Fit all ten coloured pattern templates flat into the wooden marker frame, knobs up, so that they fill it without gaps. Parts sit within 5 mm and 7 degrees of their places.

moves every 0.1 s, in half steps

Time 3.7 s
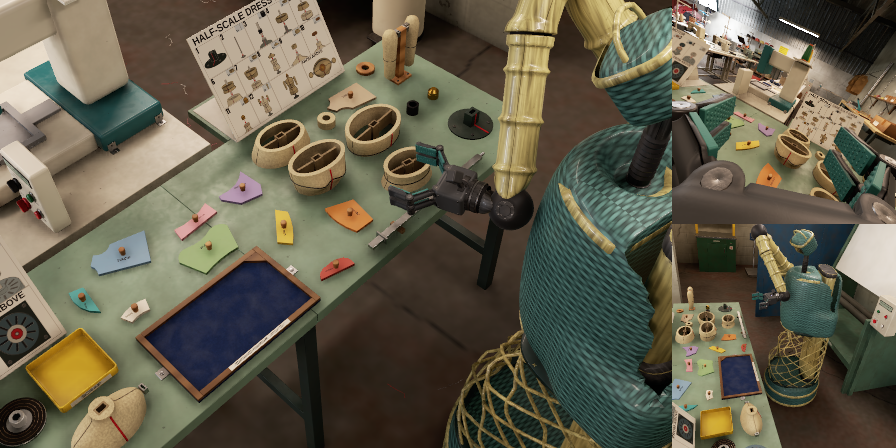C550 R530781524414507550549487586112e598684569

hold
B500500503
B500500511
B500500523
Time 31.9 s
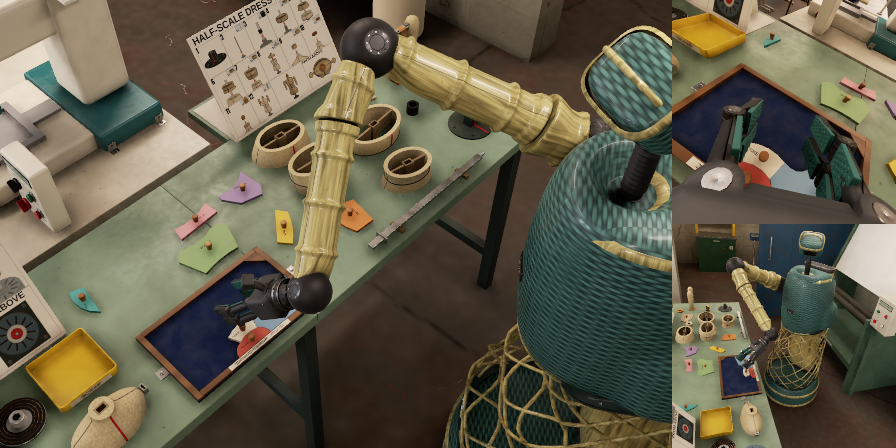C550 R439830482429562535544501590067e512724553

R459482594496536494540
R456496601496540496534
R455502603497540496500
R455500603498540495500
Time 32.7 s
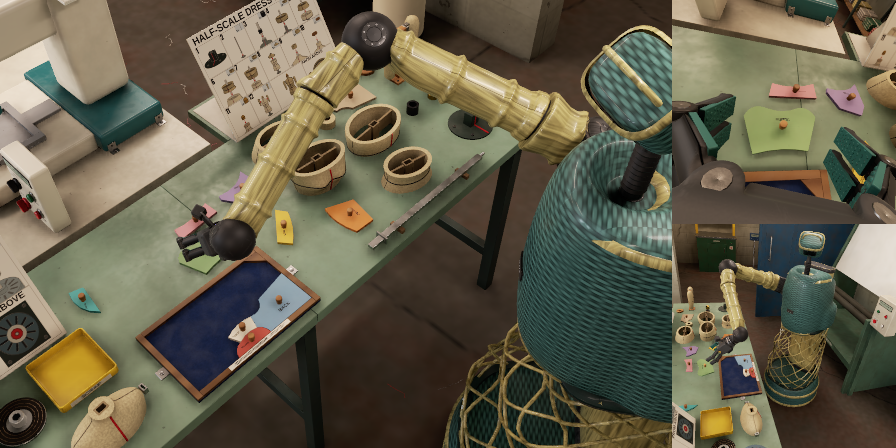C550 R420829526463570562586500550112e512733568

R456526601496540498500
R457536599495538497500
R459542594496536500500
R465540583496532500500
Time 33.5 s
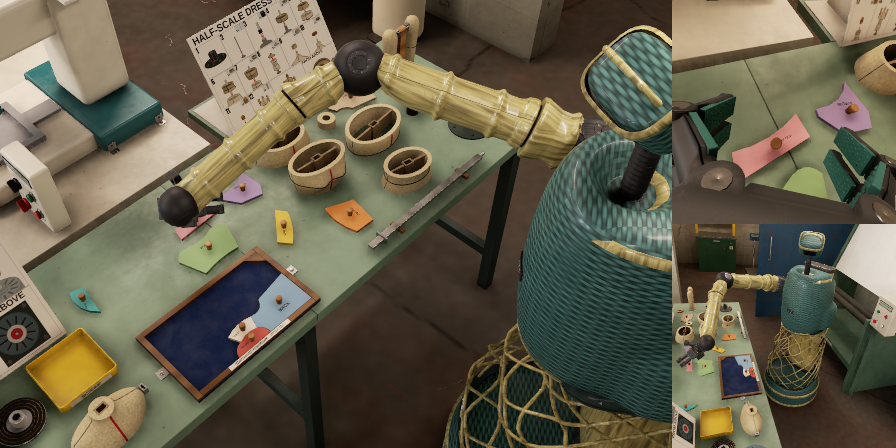C550 R407841558493574567599501510112e508751571

hold
R500498500500500500500
hold
R501502498500500500460
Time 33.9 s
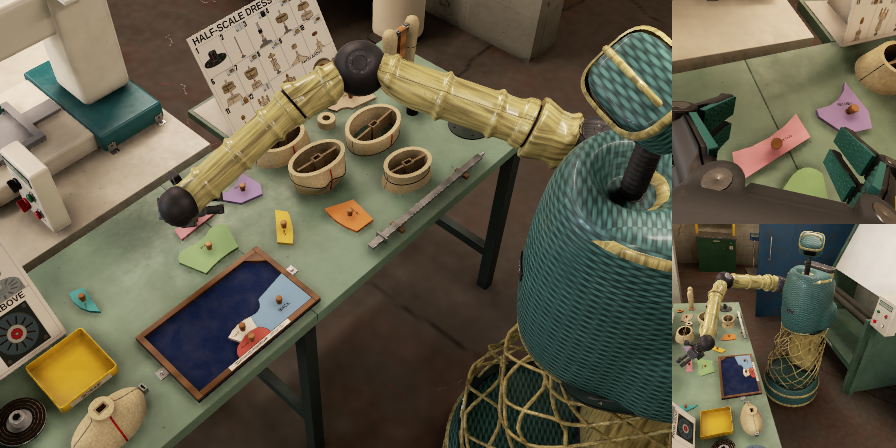C550 R407841558493574567599501510112e508751571

R500512496500500500460
R498520495500500500460
R497518496500498500460
R499508497500498500460
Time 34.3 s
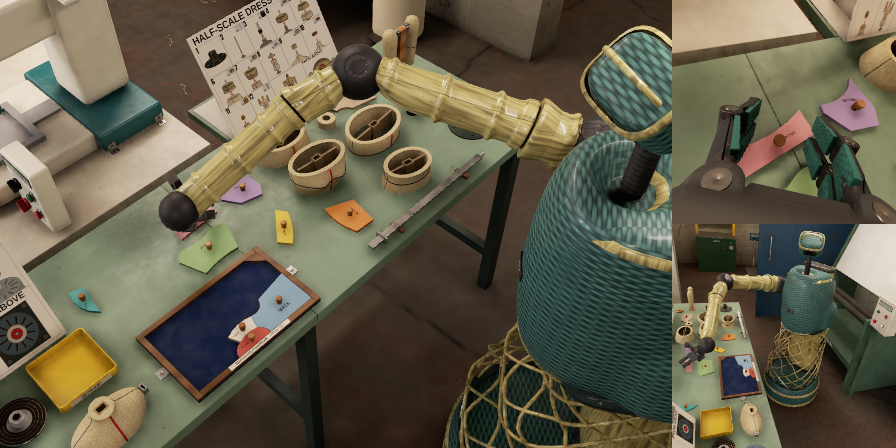C550 R406844557492574567599500511057e507753570

R501500498500500500460
R501500498500500500463
hold
hold
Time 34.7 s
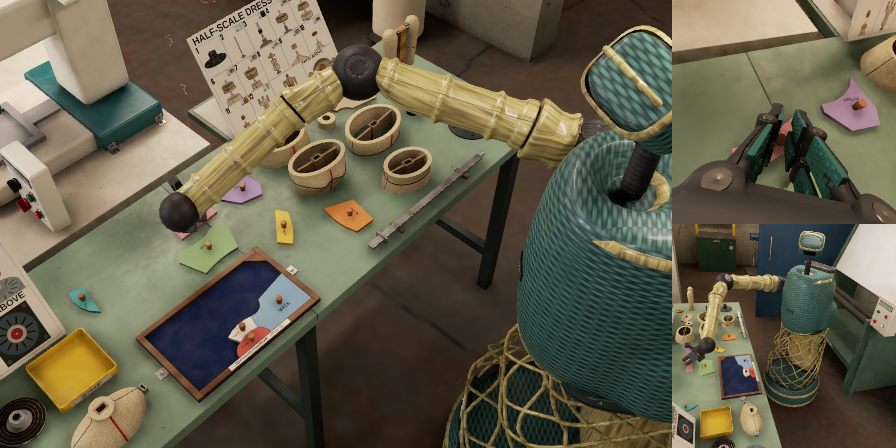C550 R406844557492574567599500511013e507753570

R499488493500492500500
R497474483500482500500
R497452470501468503500
R495442457499452502500
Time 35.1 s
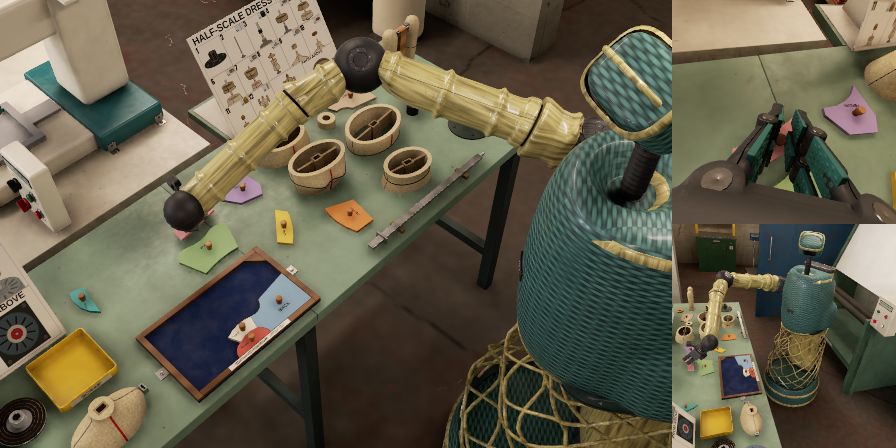C550 R406839553483573566597501525013e509748571

R495448448500442500500
R495466444500436500500
R493484443500434500500
R493494443500434500500
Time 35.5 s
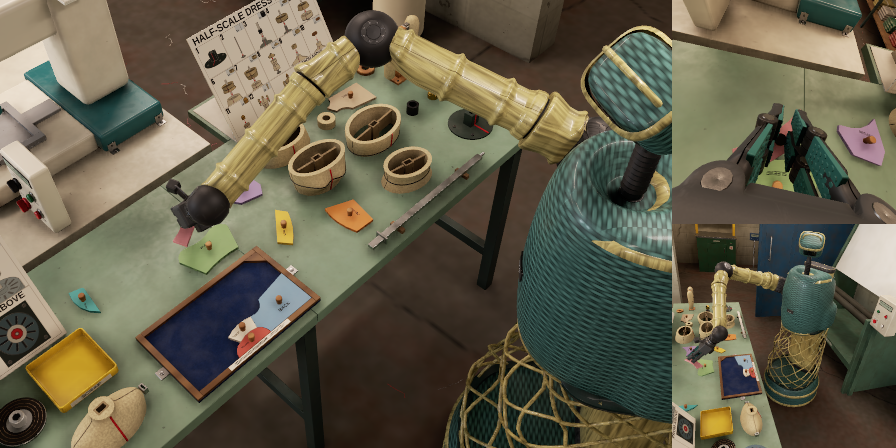C550 R405831541455573551575501566013e514737578

R494500441500434500500
R495502439500432500500
R497500440498432499500
R496500442498432499500
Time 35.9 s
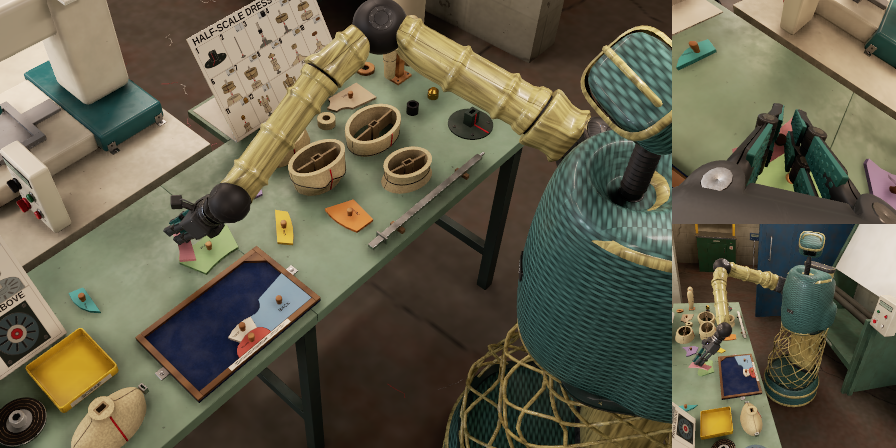C550 R404831528436573524535500594013e519735586

R496500442499432502500
R497502440500432500500
R497502440498432499500
R498502441498434499500
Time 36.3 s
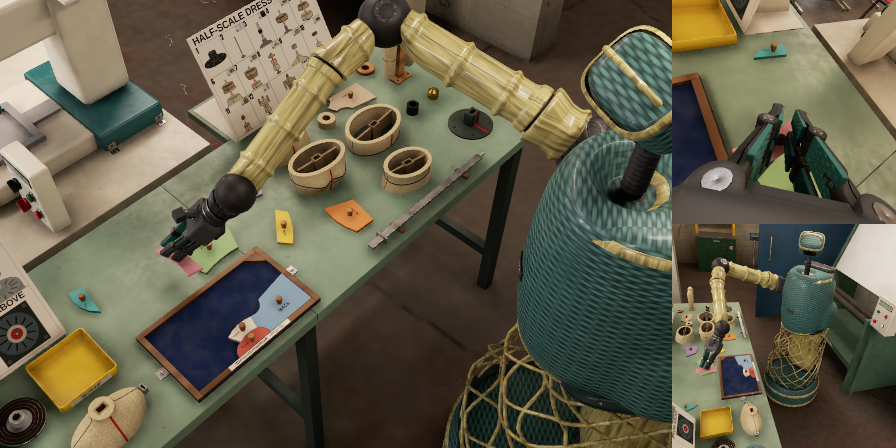C550 R403831514432573490485500599013e521736591

R498502452498444499500e499486488
R497500461498456499500
R498500463500460500500e496526512
R498502468500462500500e495574540
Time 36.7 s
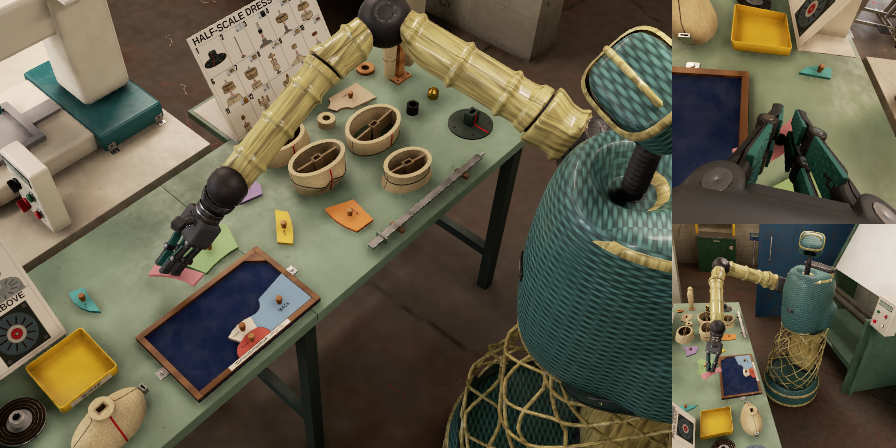C550 R402830504440573466451499587013e521736590

R498504468498462499500e494612553
R499502466498460499500e492618543
R500502464498456499500
R500504460497452501500
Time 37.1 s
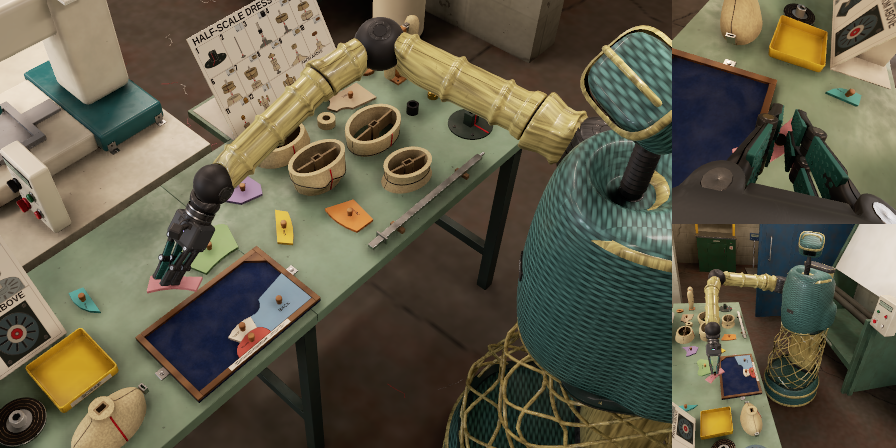C550 R402831497453573450427499568013e519759598

R501510453497448501500
R501516449500442500500
R502522443500438500500
R502526443500438500500
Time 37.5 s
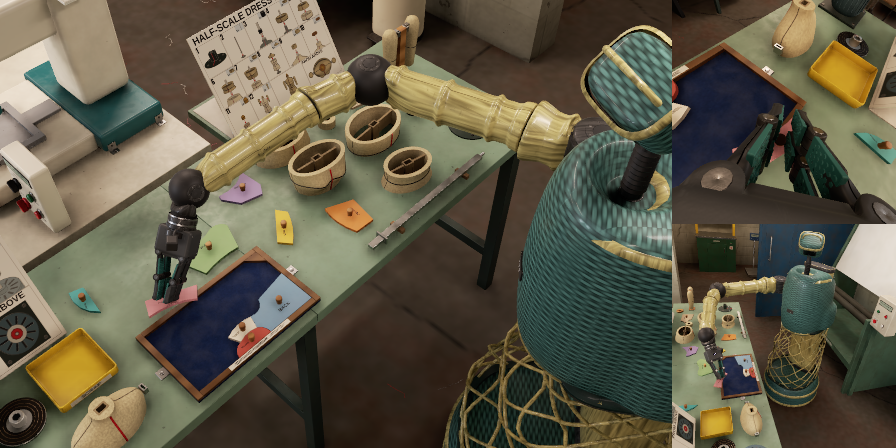C550 R402833486478573435405499532013e513779591

R502526447500442500500
R502520461500454500500
R502514474499470502500
R502508487499486502500
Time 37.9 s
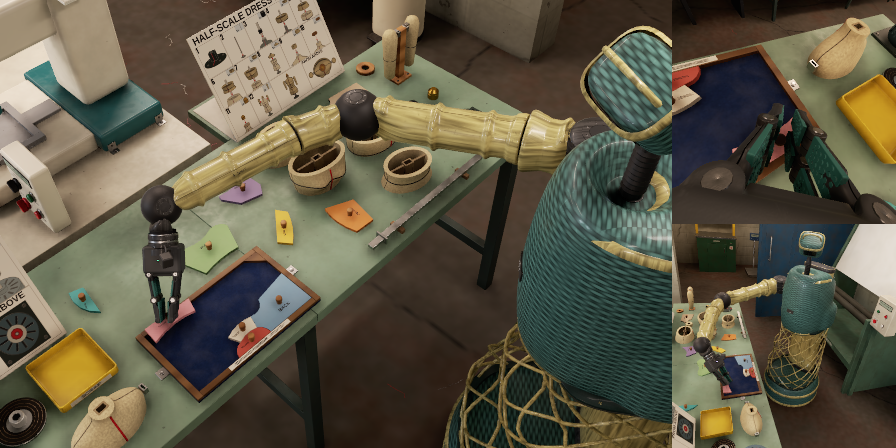C550 R402838478501573431400499498013e506789575

R500502496500496500500
hold
R501498498
hold
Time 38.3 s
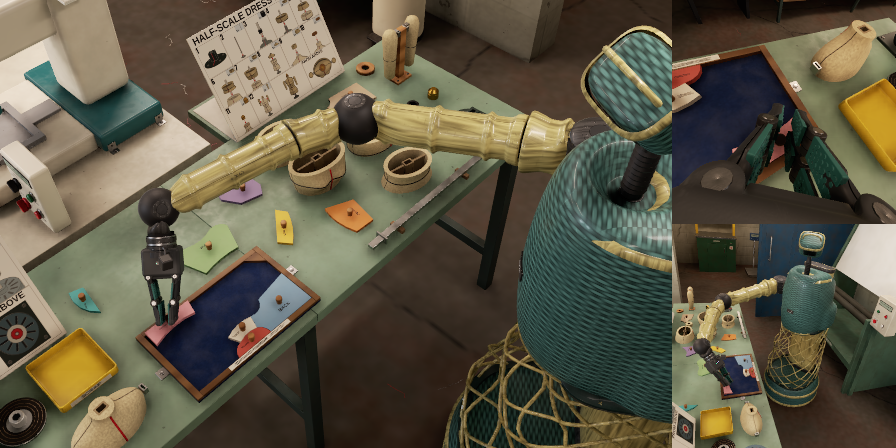C550 R402838477502572431400499496013e506789574

hold
hold
R501500498503500499500
hold
R501504498501500498500
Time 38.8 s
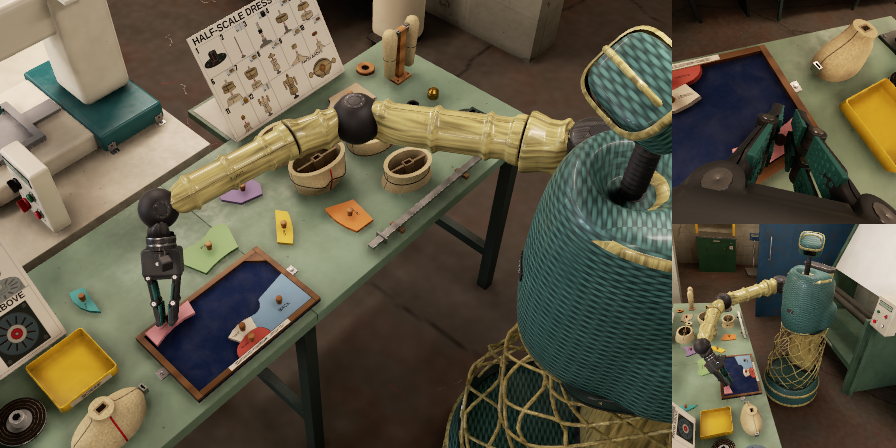C550 R402838477502573432400499496013e506789573

R500510500
R500512500
R498510499
R496506498
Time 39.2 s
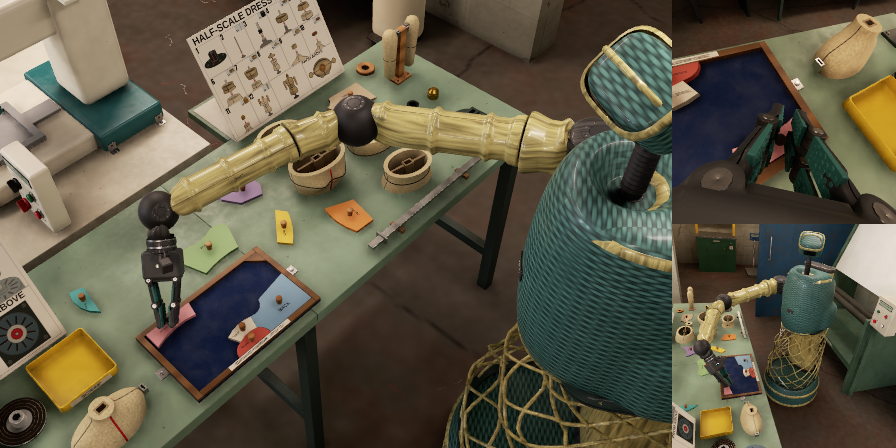C550 R402841477503573432400500496013e506790573

R496504498
R496502500
R497502501
R498506499
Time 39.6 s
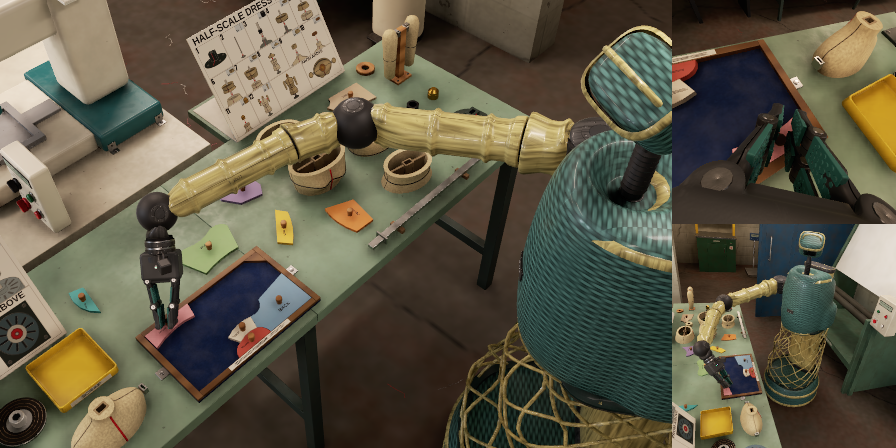C550 R401841477503573432400500496013e505790571

R498510499
R500508500
R500500500
hold
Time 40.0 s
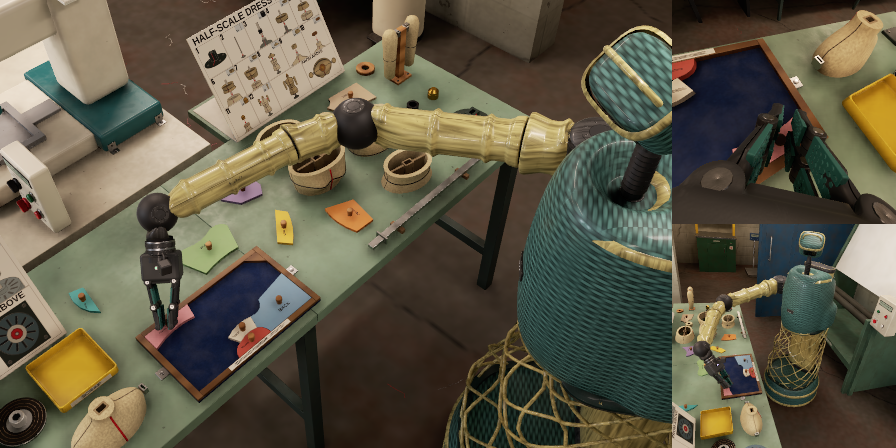C550 R401842477503573432400500496013e505791571

hold
hold
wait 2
R499498502500500500540
R499498502500500500540
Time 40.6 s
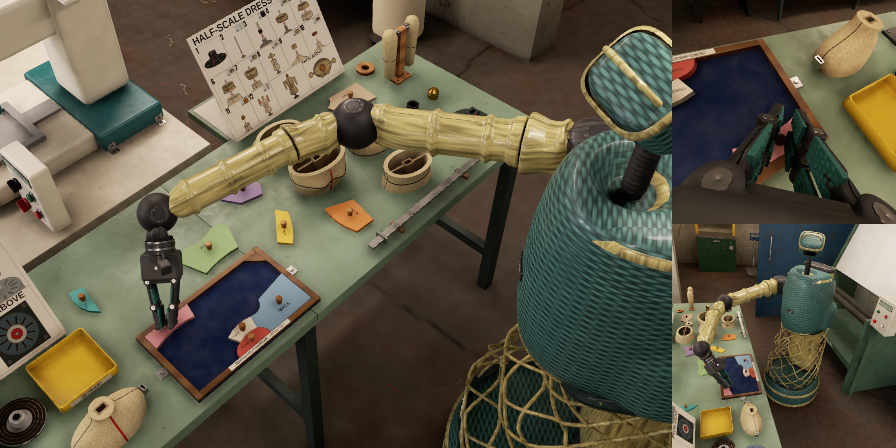C550 R401842477503573432400500496017e505791571

R499496502500500500540
R500494500500500500530
R499488497
R499482497
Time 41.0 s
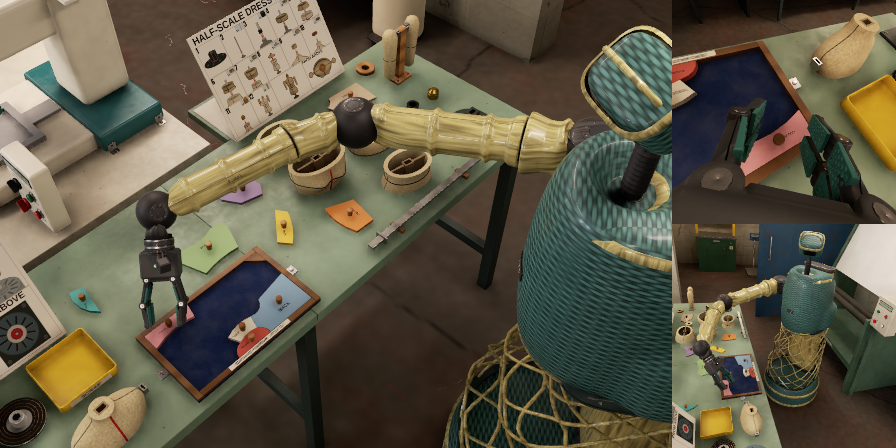C550 R401840477503573432400500496055e505790571

R501468498
R504458502
R511462510502502501500
R525476522502506501500
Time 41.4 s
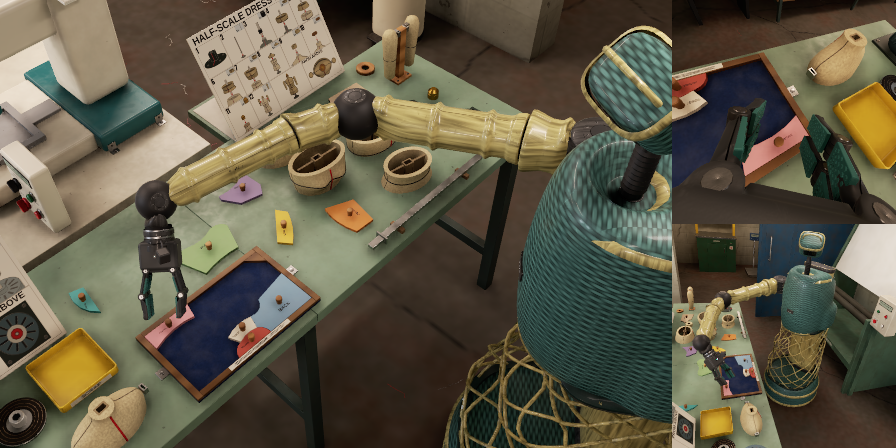C550 R403832478502574432400500497055e506786574

R548488542500510500500
R572494561498512499500
R587496576500516500500
R596498580500518500500
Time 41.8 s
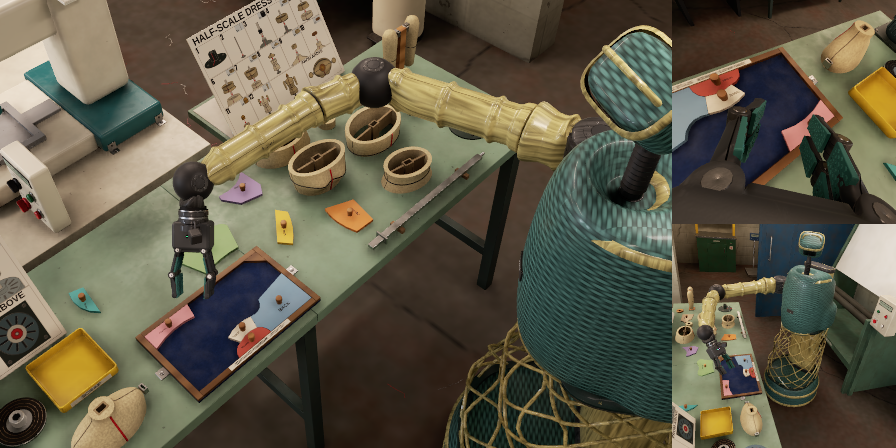C550 R419831491494574433400499508055e516782597

R598498581498516499500
R599500584499516497500
R599498584501516498500
R600498582501516498500
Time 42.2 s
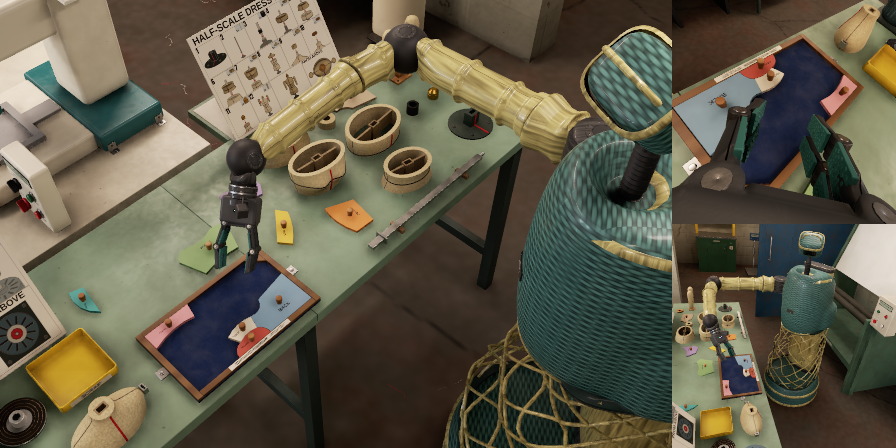C550 R441831509485573434402499521055e536778623

R598498581500518500500
R597500583500518500500
R599498584499516497500
R599498584499516497500
